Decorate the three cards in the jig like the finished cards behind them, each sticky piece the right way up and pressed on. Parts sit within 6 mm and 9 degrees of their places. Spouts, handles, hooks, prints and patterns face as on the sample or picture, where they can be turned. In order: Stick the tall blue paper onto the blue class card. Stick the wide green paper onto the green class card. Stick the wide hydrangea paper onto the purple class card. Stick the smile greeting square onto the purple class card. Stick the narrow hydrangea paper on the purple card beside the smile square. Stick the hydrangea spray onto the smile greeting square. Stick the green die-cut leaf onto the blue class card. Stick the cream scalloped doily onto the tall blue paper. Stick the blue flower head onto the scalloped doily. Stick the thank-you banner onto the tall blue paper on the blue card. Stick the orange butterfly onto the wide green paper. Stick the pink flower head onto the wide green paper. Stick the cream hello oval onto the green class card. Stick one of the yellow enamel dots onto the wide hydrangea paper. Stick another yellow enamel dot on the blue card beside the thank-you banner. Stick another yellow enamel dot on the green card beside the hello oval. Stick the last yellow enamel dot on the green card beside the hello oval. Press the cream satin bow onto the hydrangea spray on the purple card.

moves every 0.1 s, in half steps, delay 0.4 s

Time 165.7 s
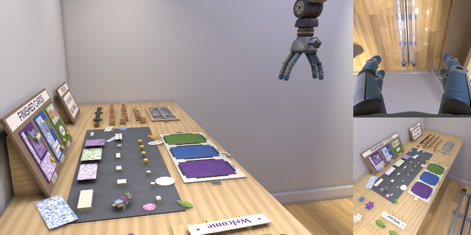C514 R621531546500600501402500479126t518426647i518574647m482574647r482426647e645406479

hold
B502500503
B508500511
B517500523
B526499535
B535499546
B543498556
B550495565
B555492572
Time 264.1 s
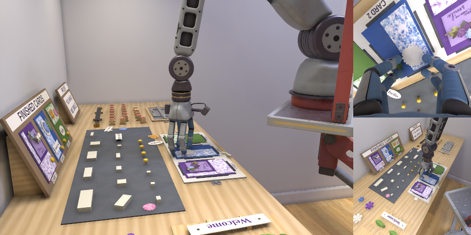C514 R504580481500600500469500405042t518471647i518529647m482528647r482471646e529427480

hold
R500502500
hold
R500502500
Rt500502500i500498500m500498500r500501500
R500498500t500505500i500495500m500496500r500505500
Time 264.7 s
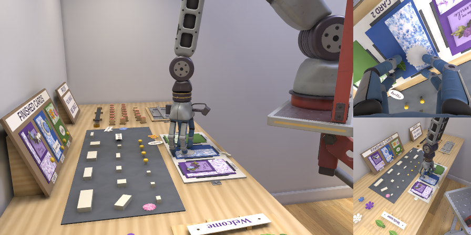C514 R504581483500600500469500405042t518471647i518529647m482528647r482471646e529428482

R500492500
R499482502i500496499m500496499
R494472506t500506499i500491498m500490498r500509498
R480472523502502501500t500501500i500499500m500499500r500501500
R463478541500506500500t500499501m500502501
R446484559500510500500t500497500
R433486573500512500500
R422490584500514500500i500501500m500501500
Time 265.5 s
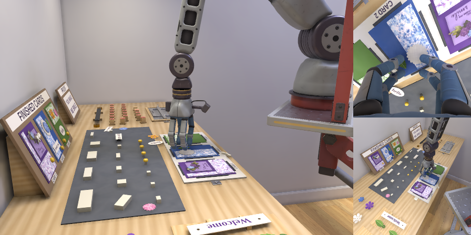C514 R504579483500600500469500405032t518476647i518524646m482524646r482476646e531425482

R415494592500514500500
R412496597500516500500
R412496597502516501500
R412498597502516501500
R412500597502514501500
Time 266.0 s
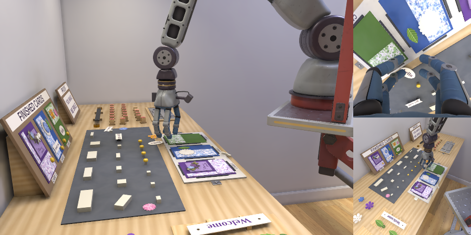C514 R490573499500600500461500408031t518476646i518523646m482524647r482477646e531426492

R412504597502514501500
R413504596501516503500
R416506590502516504500
R424506585502516504500
R433508573502514504500
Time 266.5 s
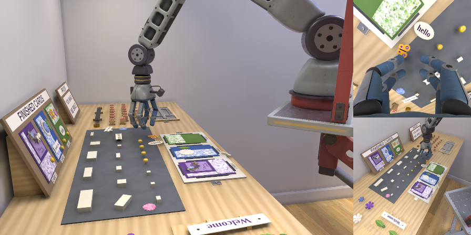C514 R467572524500600500449500414032t518476646i518524646m482524647r482477646e525438506

R446510559502512504500
R463512541502508504500
R476512526503506502500
R489508512502504501500
hold
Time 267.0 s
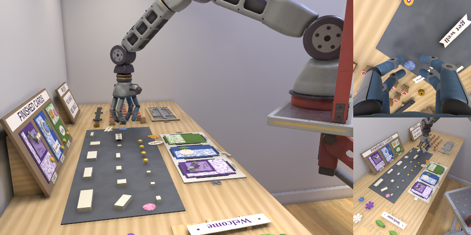C514 R447574546499600501438500422032t518476646i518524646m482524647r482477646e519456516

hold
hold
hold
R501514503
R500526504
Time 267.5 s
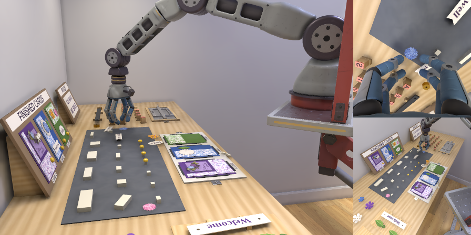C514 R441576552498600503434500425032t518476646i518524646m482524647r482477646e517464519

R500532504
R502524501
R502518501
R500510500
hold
R500502500
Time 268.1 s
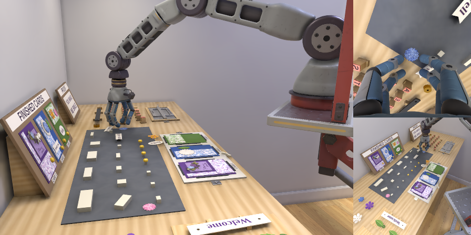C514 R441580553497600503434500425032t518476646i518524646m482524647r482477646e516467520

hold
Ri500501501
Rt500501501i500499501m500498500r500501501
Rt500504501i500496501m500494500r500505501
Rt500508500i500492500m500491500r500508500
Rt500510500i500489500m500489500r500510500
Rt500506500i500494500m500494500r500506500
Rt500505500i500494500m500495500r500506500
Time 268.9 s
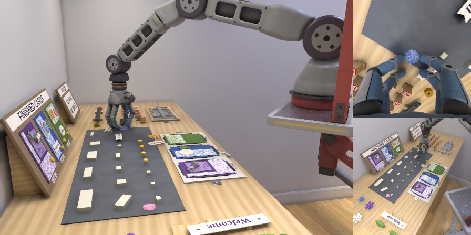C514 R441582553497600502434500425031t518476647i518523647m482523647r482477647e516468520

Rt500503498i500495498m500497498r500504498
Rt500507497i500489496m500492496r500508496
Ri500488495r500507496
Rm500495498
Rr500502499
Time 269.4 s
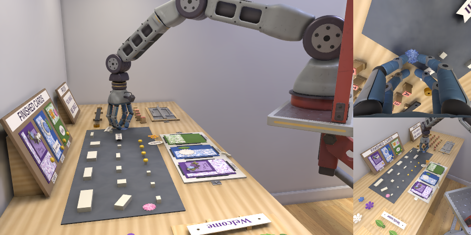C514 R441582553497600502434500425018t518484648i518518648m482512647r482488647e516468520

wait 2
R502500501
R502496501
R500484500
R502472497
R515470481500504500500
R535474463498508499500
R554480441497514498500
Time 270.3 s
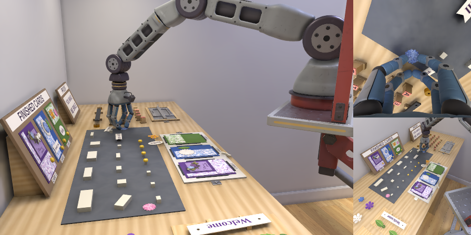C514 R442582553497600503434500425018t518484647i518518647m482507644r482493644e516468520

R568486426497520498500
R580492412498524496500
R589492404498524496500
R592496398499524497500
R594496399498524499500
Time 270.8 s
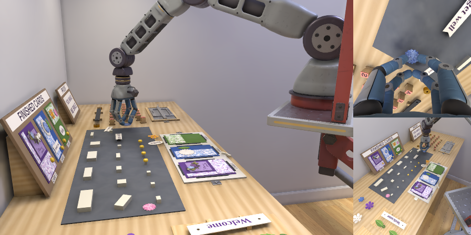C514 R448576546498600502430500429018t518484647i518518647m482507644r482493644e519456517

R594500399498524499500
R593500401498524499500
R591504400501524498500
R593506401501524498500
R588508405498524499500
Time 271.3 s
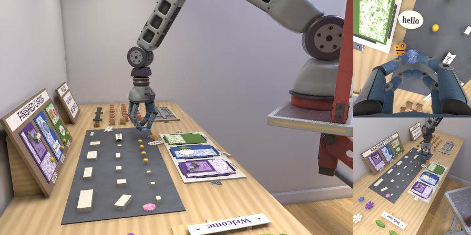C514 R470574522499600501417500445018t518484647i518518647m482507644r482493644e525437505

R581510415498524499500
R569512427500522500500
R555514439500520500500
R540516458498516499500
R524516474499512497500
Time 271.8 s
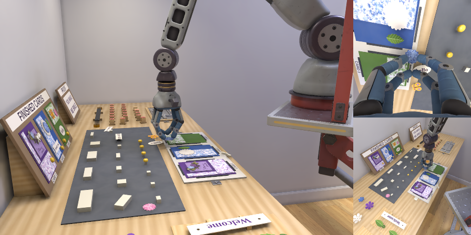C514 R493575497499600501407499464018t518484647i518518647m482507644r482493644e531426491

R511510488
hold
hold
hold
hold
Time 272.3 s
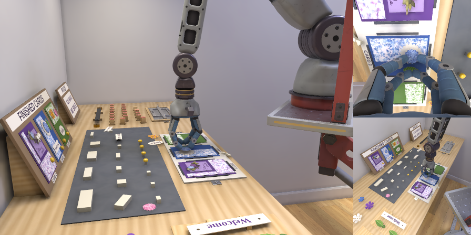C514 R506579483500600501402500479018t518484647i518518647m482507644r482493644e531425482

R499506502
R500512504
R501512503
hold
hold
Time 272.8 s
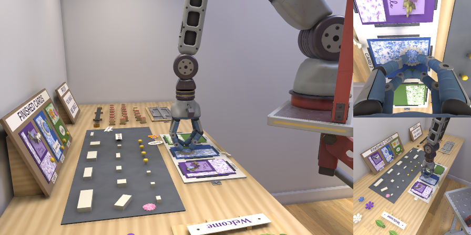C514 R507579482500600501402500480018t518484647i518518647m482507644r482493644e531426481

R500502500i500490497m500499500r500501500
Rt500502498i500495498m500505501r500495501
R500500500t500497499i500500499m500512502r500489502
Rt500495500i500503500m500513503r500487503
Rt500495500m500510502r500491502
hold
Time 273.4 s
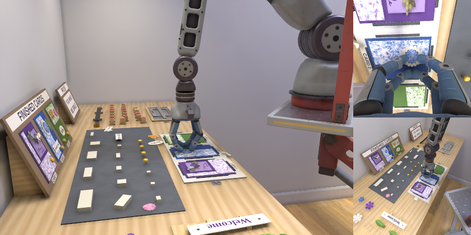C514 R506581483500600500402500480018t518484647i518518647m482507644r482493644e530427482

Rt500499500m500502500r500498500
hold
R500496500
R502494501
R516494504
R528498507
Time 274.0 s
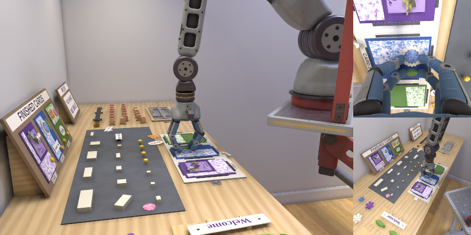C514 R507581483500600500402500480026t518479646i518521647m482521647r482480647e530427482

R527500506
R515504502
R506506501
R502506501
R500504500
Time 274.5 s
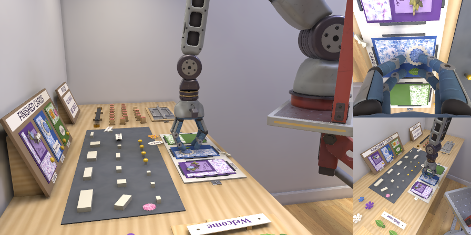C514 R510580484500600500402500480026t518479646i518521647m482521647r482479647e531426482

hold
hold
R502498501t500501500i500499500m500498500r500502500
R502492501500500500500m500499500r500501500
R498482503t500504499i500494498m500493498r500507498
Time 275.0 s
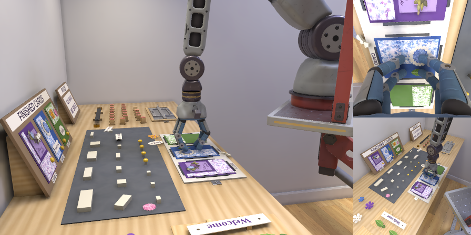C514 R511581484500600500402500480026t518479646i518521646m482521647r482479647e531426483

R492476507500502500500t500508498i500488497m500488496r500512496
R478476515500516500500t500500501i500500501m500499500r500501500
R465482526500534500500t500499501i500502501m500501501r500499501
R450488539500556500500i500504502m500505502r500495502
R439490546500572500500
R430492554501584498500
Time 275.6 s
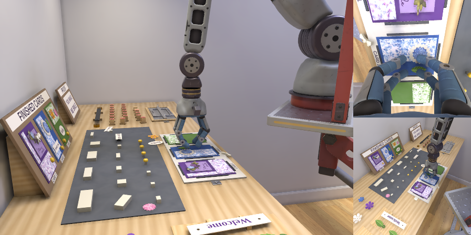C514 R511578484500600500402500480020t518481646i518517645m482517646r482483646e533423483

R424492560503588499500
R420494563502590501500
R419496562502590501500
R418498564502590501500
R419498562502590501500
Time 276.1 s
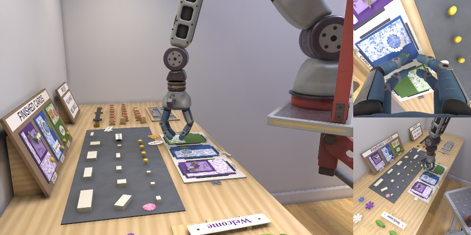C514 R500574493500600500403500523019t518482647i518517647m482517646r482483646e533424490

R420498563502590501500
R420498563500592500500
R420500563500592500500
R419502562502590501500
R419502562502590501500
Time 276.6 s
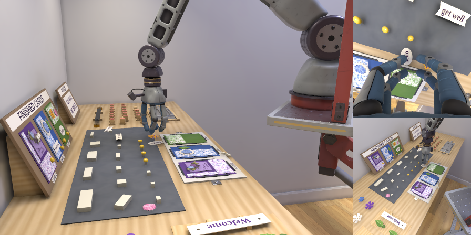C514 R477573510501600500455500589019t518482647i518517647m482517646r482483646e528432498

R420502563502590501500
R420504563502590501500
R420506560502590501500
R425508559500590500500
R430508554500590500500
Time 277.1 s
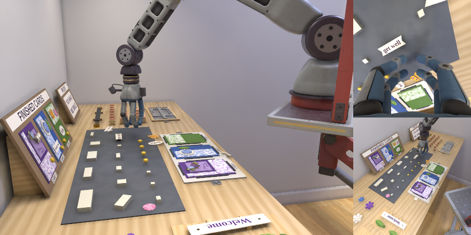C514 R457573526501600500533500595019t518482647i518517647m482517646r482483646e521445507

R441508547502582501500
R450508539502572501500
R465510526502556501500
R477512517500542500500
R489506507502522501500
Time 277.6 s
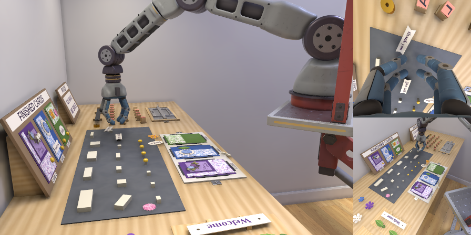C514 R438574542501600499590500543019t518482647i518517647m482517646r482483646e514465514

R496502502500508500500
hold
R500500500500500500500
hold
hold
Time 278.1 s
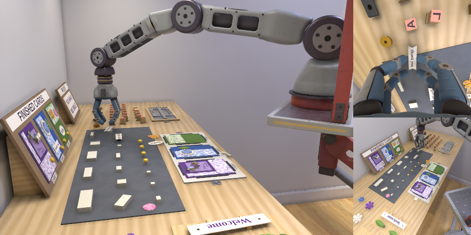C514 R430576548500600499600500499019t518482647i518517647m482517646r482483646e512480517

hold
R502514501500502500500
R502526504
R502530504500502500500
R502522501
R500518500
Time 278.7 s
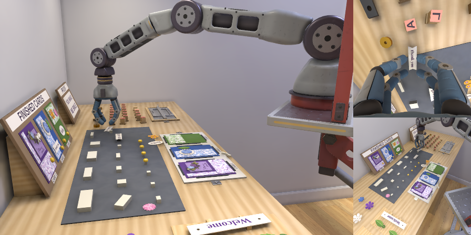C514 R429576548500600499600500499019t518482647i518517647m482517646r482483646e512480517

R500512500
hold
hold
R500502500i500501500
hold
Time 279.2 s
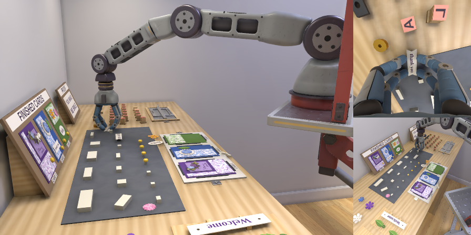C514 R430582548500600499600500497019t518482647i518517647m482517646r482483646e511483517

hold
Rr500499501
Rt500503500i500497500m500497500r500502500
Rt500505500i500495500m500496500r500504500
Rt500505500i500495500m500496500
Rt500505500i500495500m500496500r500504500
Rt500505500i500501500m500495500r500504500
Rt500505500r500504500
Rt500505500m500495500r500502500
Rt500501500i500499500m500498500r500501500
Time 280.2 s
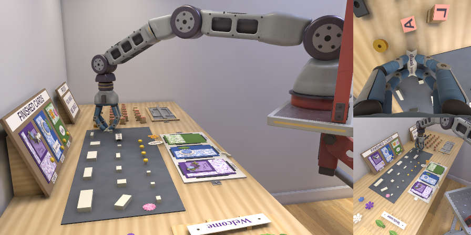C514 R430582548500600499600500497011t518487647i518514647m482514646r482486646e511484517

Rt500504498i500493498m500493497r500506498
Rt500506496i500490496m500490495r500509496
Rt500506497
Ri500492497m500490496
hold
hold
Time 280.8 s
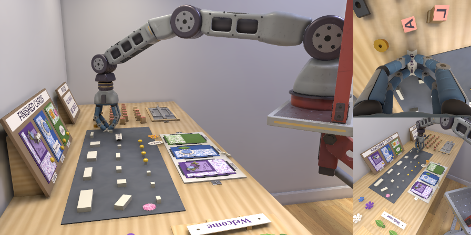C514 R430582548500600499600500497006t518491647i518513646m482512647r482488647e511484517

R500500500
R502494501502500501500
R500484500
R504472498502498501500
R517472487500484500500
R534474476500466500500
R552482461498444499500
R567488451498428499500
R581492443500416500500
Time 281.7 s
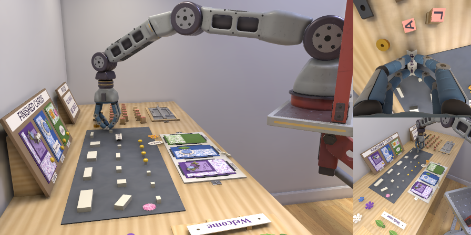C514 R430579548500600500600500498006t518490647i518513646m482512647r482488647e512480517

R588492438500412500500
R593494433500410500500
R593496433498410499500
R595498434498408499500
R595500434498408499500
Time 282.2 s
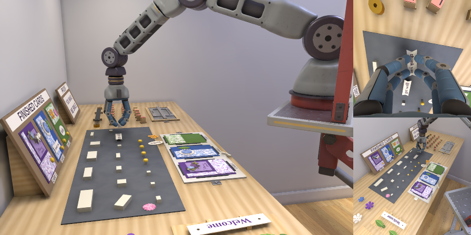C514 R444575538499600500589500547006t518490647i518513646m482512647r482488647e516458513

R593500433498408499500
R593500433499410497500
R592500435501410498500
R593502433500408500500
R592504435498408499500
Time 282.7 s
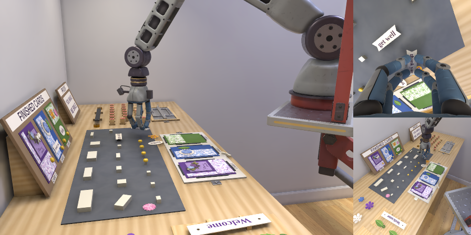C514 R468574522499600500528500596006t518491647i518513646m482512647r482488647e525438505

R592504435498410499500
R592504435498410499500
R592506435498410499500
R586508438498410499500
R580510444498410499500
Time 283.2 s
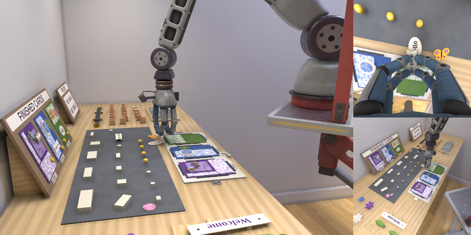C514 R491575505499600500450499587006t518491647i518513646m482512647r482488647e531427496

R569512452500416500500
R555514460500428500500
R538514473499444497500
R523514483499460497500
R511510493500478500500
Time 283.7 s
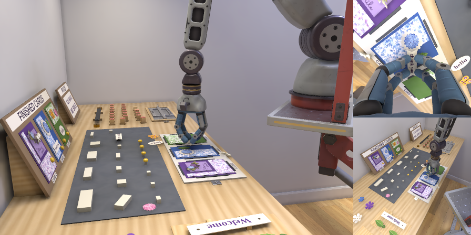C514 R514577489500600500403500526006t518491647i518513646m482512647r482488647e534422487

R504504498500492500500
hold
hold
hold
R500508500500498500500
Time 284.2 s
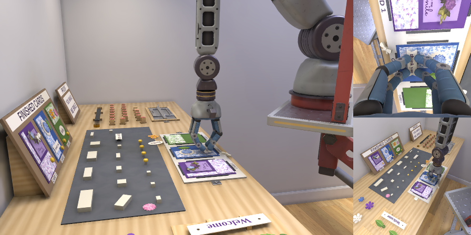C514 R523580482500600500402500481006t518491647i518513646m482512647r482488647e533424482

R500514500
hold
hold
hold
Rt500505498m500491497r500508497
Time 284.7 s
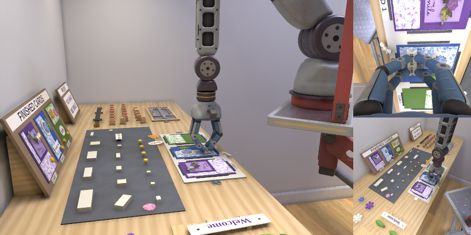C514 R523581482500600500402500479006t518491647i518513646m482512647r482488647e532424482

R502502501t500501499i500496499m500496498r500504498
Rt500497500i500501500m500500499r500500499
Rt500496500i500502500m500502500r500499500
R502498501t500496500m500502500r500498500
R503494499i500502500m500502500
R511494501t500499500r500499500
R517496503
R514502503
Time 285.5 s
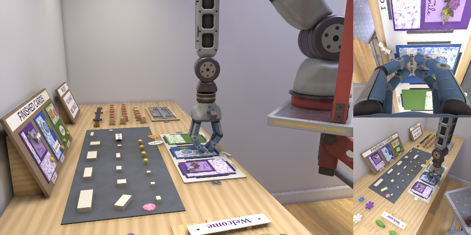C514 R523582482500600500402500479009t518488646i518513646m482513646r482487646e531425482

R508504502
R503506502
R502506501
hold
Ri500500501m500500501
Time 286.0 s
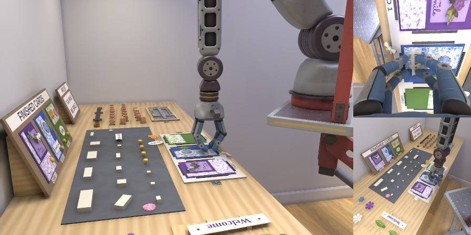C514 R525581483500600500402500479013t518486646i518515646m482514646r482486646e532424482

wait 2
R502500501t500496500i500505501m500505501r500496500
R502494501t500492500i500510501m500510501r500492500
R499484502t500490500i500515500m500515500r500490500
R494474503500498500500t500492500i500509500m500510500r500491500
R475470516500486500500m500504500
